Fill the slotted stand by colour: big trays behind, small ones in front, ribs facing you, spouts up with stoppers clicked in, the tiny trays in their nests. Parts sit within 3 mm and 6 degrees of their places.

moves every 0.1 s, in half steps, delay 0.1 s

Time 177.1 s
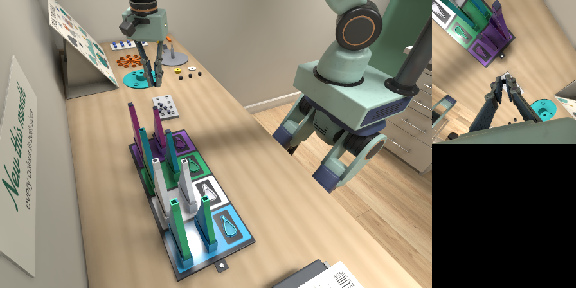C543 R458589413499600500400499508011e535490445

R504460393499560497500
R503468390500562500500
R504472387500564500500
R504476387500564500500
R502478386500562500500
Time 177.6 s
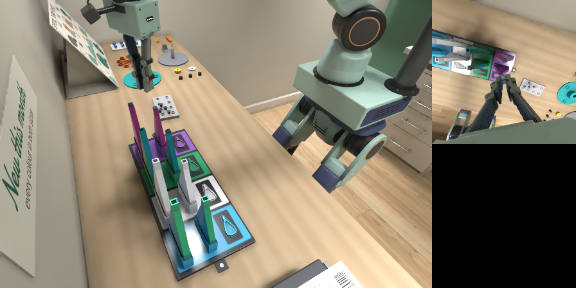C543 R459577384500600500419500559011e534490427

R504478387499554502500
R503488406499540502500
R503500432500528500500
R500512463498514499500
R500520489
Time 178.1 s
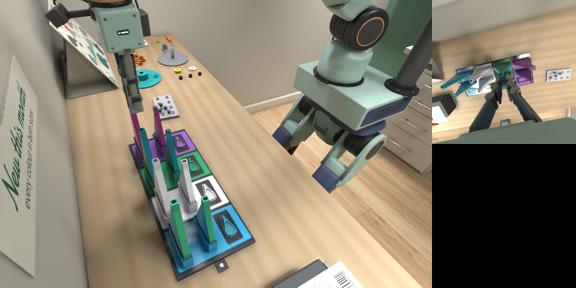C543 R460573358500600501453499588011e531496409

R500514500
R500506500
R500502500500500500500
hold
R500502500
R502514501
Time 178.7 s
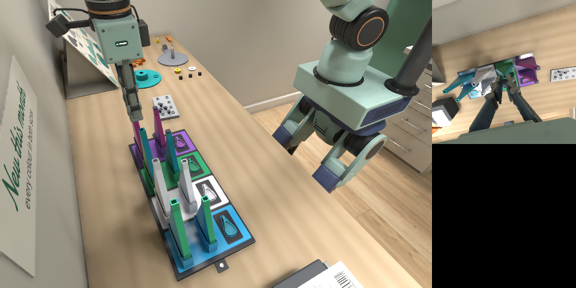C543 R460576356500600500454500589011e530497408

R503524503
R503526503497500501500
R501522503e495502511
R500514500500500500500e493506506
R498510499
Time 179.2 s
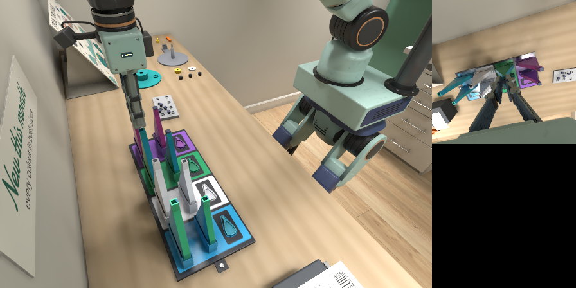C543 R461582357500600499454501589011e530497410

R498508499
R498506499
R498506499
R498506499
R500506500
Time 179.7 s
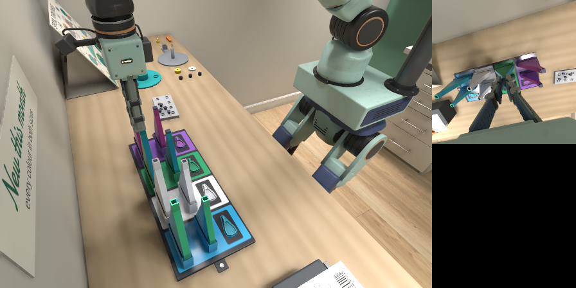C543 R460584356500600499454501589011e529498410

R500506500
hold
hold
hold
R502502501500500500495
R502506501
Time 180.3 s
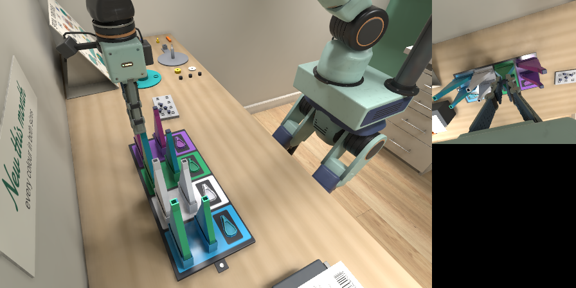C543 R460585356500600499454501589011e529499410

R500508500
R500512500
R500512500
hold
R499506502
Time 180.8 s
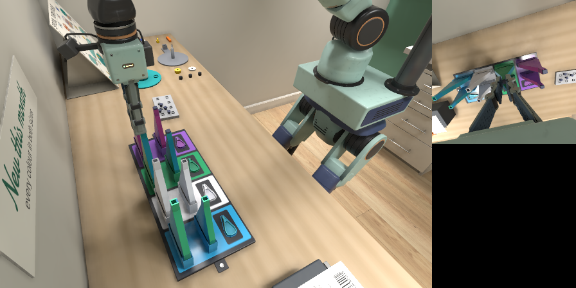C543 R460586356500600499454501589011e529499410

R499498502
R499490502
R500482500
hold
R500496500
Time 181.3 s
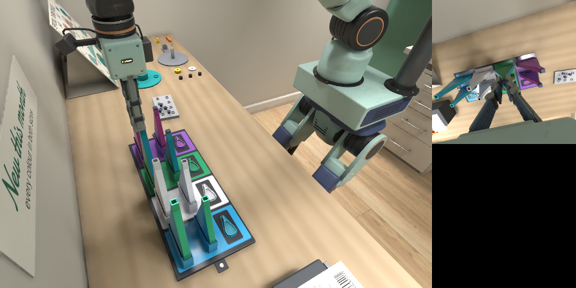C543 R460583357500600499454501589011e529498410

R500500500
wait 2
R500506500
R500512500
R500512500
R500508500
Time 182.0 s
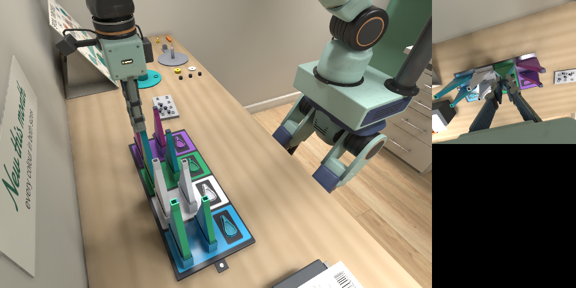C543 R460584357500600499454500589011e529498410

hold
hold
hold
R500500500500500500510
hold
hold
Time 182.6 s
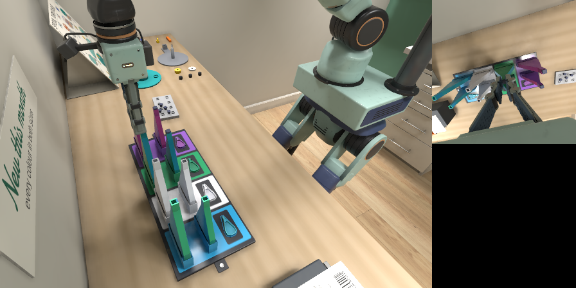C543 R460585357500600499454500589011e529498410

hold
hold
hold
R500488500
R500468500
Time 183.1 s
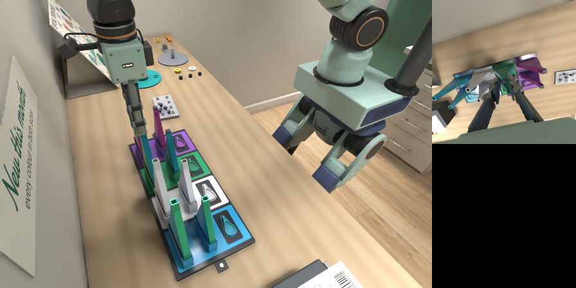C543 R460585357500600499454500589021e529498410

R499464517
R497478549
R492502581
R490518602
R491528614500504500500
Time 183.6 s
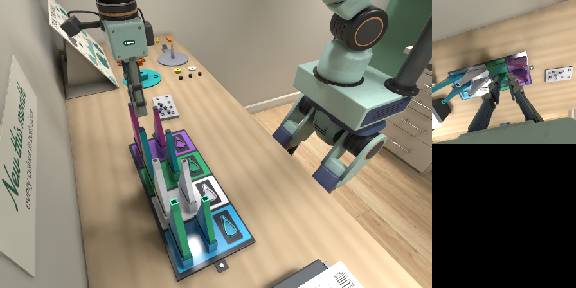C543 R459581369500600499454500589021e531494415

R491530620500512500500
R489530619500520500500e506492559
R490530617501526498500
R490530617501532498500
R491532615500534500500
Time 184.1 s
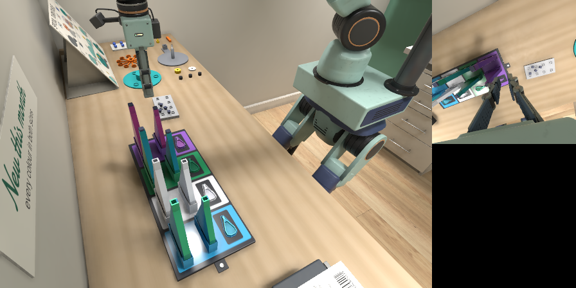C543 R456589402500600499470501595021e533490431

R491538615502536501500
R489542615502536501500
R492554603500532500500
R492572592500530500500
R493582573502526501500
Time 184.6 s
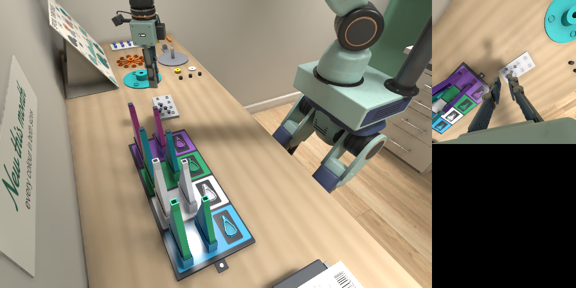C543 R453602432500600499502501600021e532493442

R495576543502518501500
R500562522502510501500e479528513
R499544508
R500522500
R501508498
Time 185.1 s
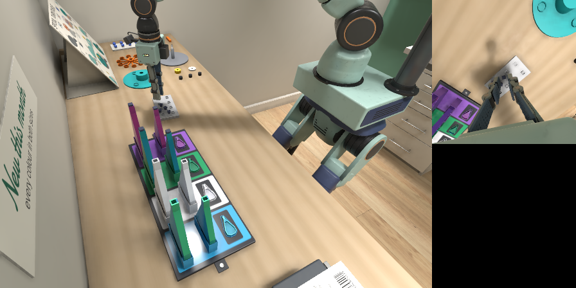C543 R452619441500600500514500599021e526501447

hold
hold
hold
R499514497499502502500
R499526497
R501530498
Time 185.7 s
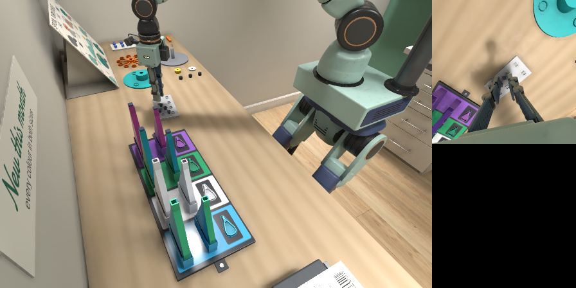C543 R452620441499600500514500599021e526501447

R500526500
R500518500
R500510500
hold
hold
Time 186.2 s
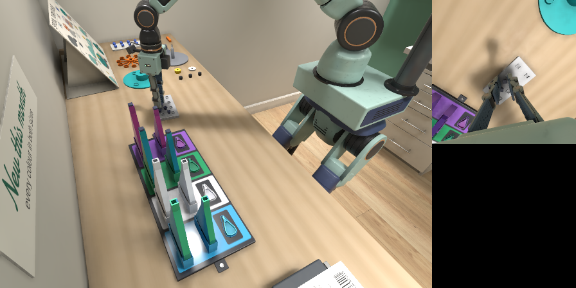C543 R452626440499600500515501599021e524504447

hold
R500500500500502500488
hold
hold
hold
hold
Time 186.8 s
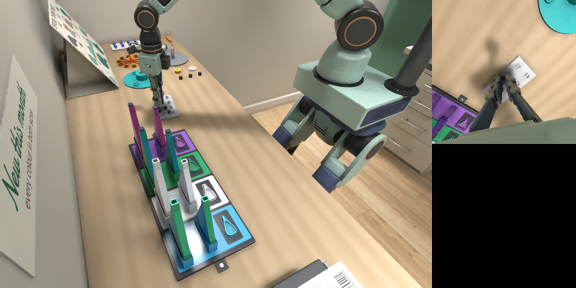C543 R452626440499600500515500599011e524504447

hold
R500480500
R501458498
R507440479
R514434456
R522434431
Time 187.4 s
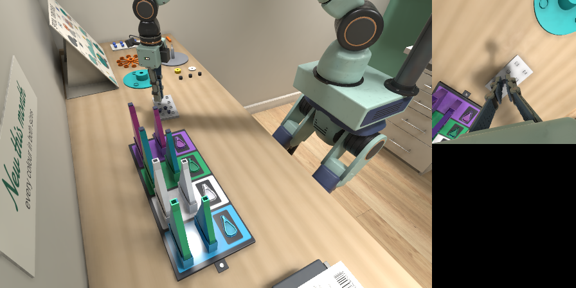C543 R453618439499600500515501599011e527500445

R530436413
R538440403
R545446404e538458466
R550450406
R556452408498498499500
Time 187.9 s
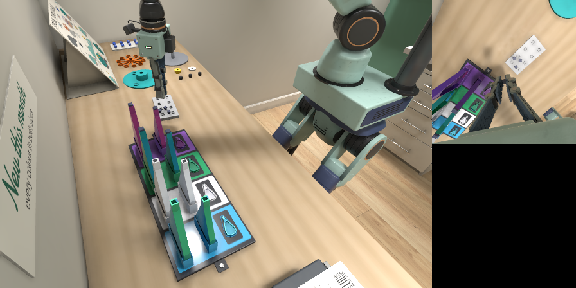C543 R462601416498600500515500599011e537487435

R561454406498488499500
R562456409501480498500
R559460410501472498500
R559460406499466497500
R554462403499464497500
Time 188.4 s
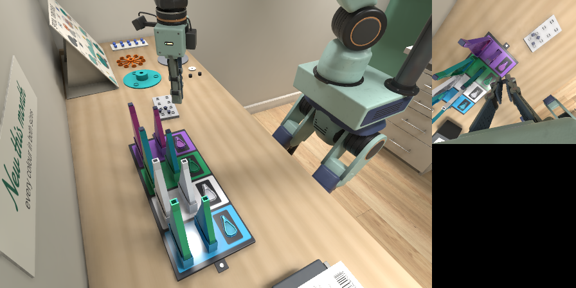C543 R479589391498600500501500600011e549478426

R543466399501462498500
R527470390501462498500
R512478388501464498500e471522466
R494486385498468499500
R480494387498474499500
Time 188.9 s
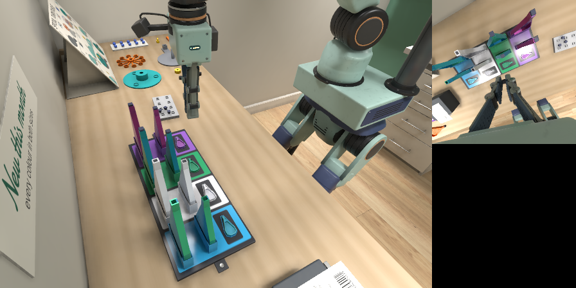C543 R489580362500600500467499594011e550478417

R479504405500484500500
R484512430500492500500
R491518464
R496522488
R498514499
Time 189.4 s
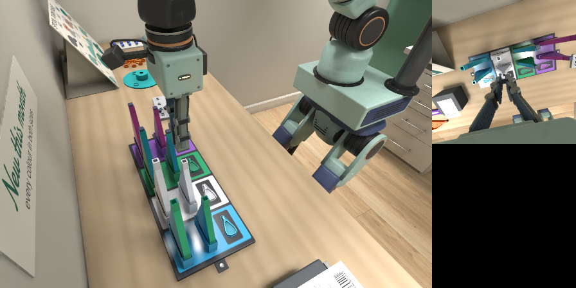C543 R485581340501600501454500589011e540489405

hold
hold
hold
R503514503497500501500
R503528503
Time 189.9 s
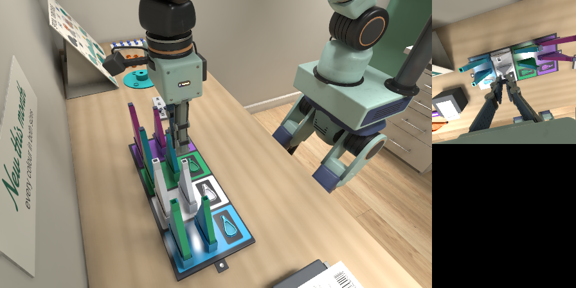C543 R485583340500600500454500589011e539489405

R503528503
R500522500
R500514500
R498510499
R498508499
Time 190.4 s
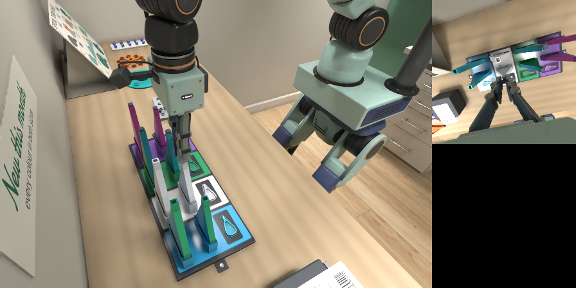C543 R486589340500600499454501589011e538490405

R498506499
R497506501
R497506501
R500506500
R502506501
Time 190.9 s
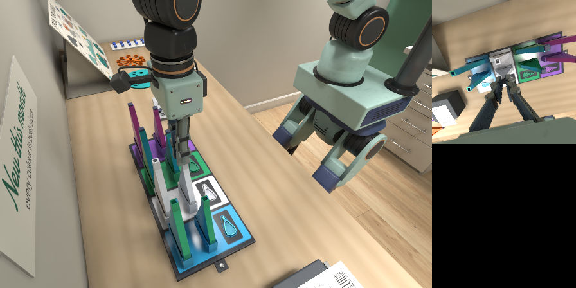C543 R485591340500600499454501589011e538491404

hold
R500502500
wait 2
R500502500500500500495
R500506500
R500510500
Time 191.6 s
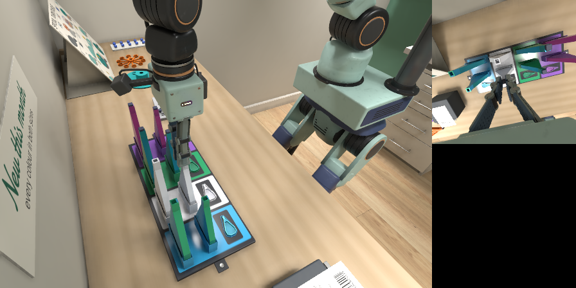C543 R485592340500600499454501589011e538491404

R500512500
R500512500
hold
R500506500
R500498500
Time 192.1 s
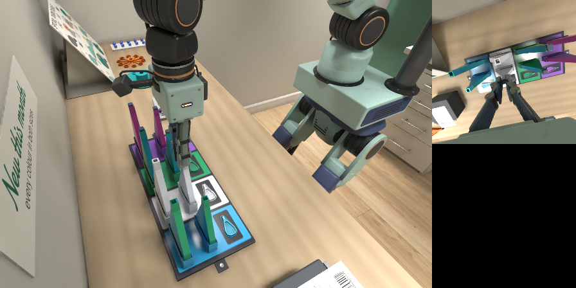C543 R485592340500600499454501589011e537491404

R502490501
R502482501
R500486500
hold
hold
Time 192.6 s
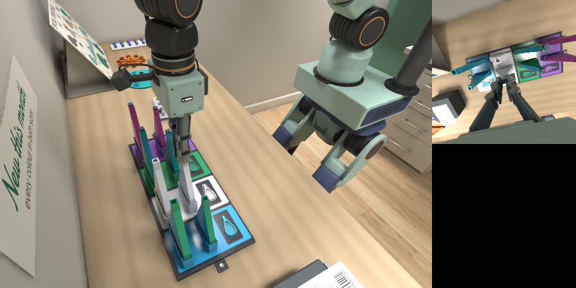C543 R485590340500600499454501589011e538490404

hold
R500506500
R500512500
R500512500
R500508500
hold
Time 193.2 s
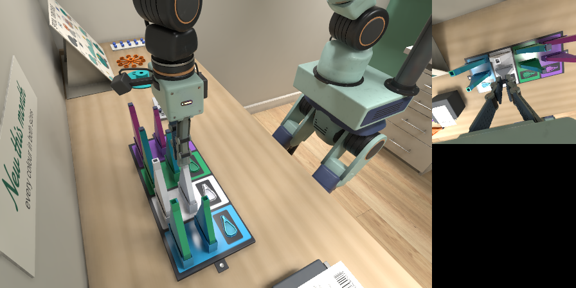C543 R485592340500600499454501589011e538491404

hold
hold
R500500500500500500510
hold
hold
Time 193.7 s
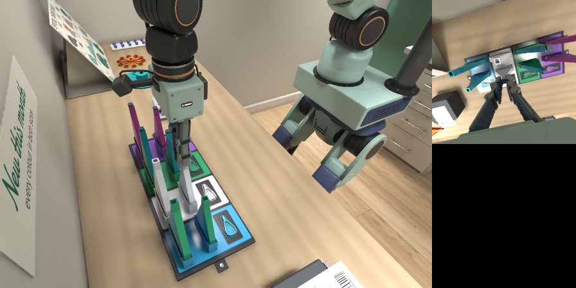C543 R485592340500600499454501589017e538491404

hold
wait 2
R500488500
R500470500
R495462517
R484468548e507484535
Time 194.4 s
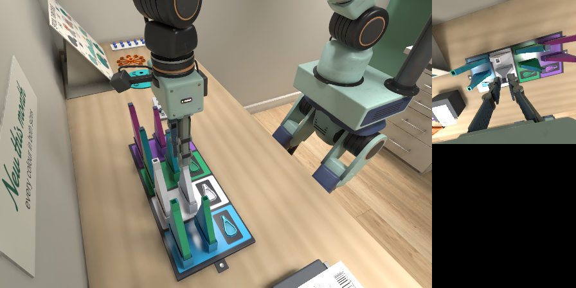C543 R485589340500600499454501589021e538490404

R474484578
R470504602
R474516613
R481522618
R490524617500502500500
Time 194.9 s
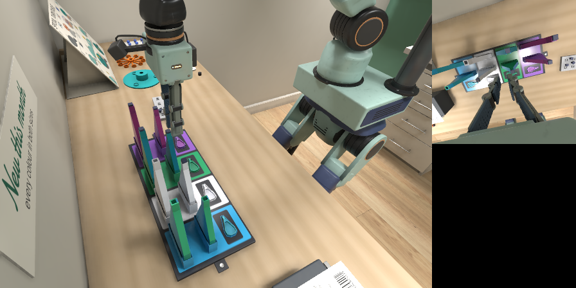C543 R479587362499600499454501589021e541485417

R494526617500504500500
R496526618500508500500
R495526615501514498500e510492548
R491528615503520499500e503498545
R483532612503524499500e496506540
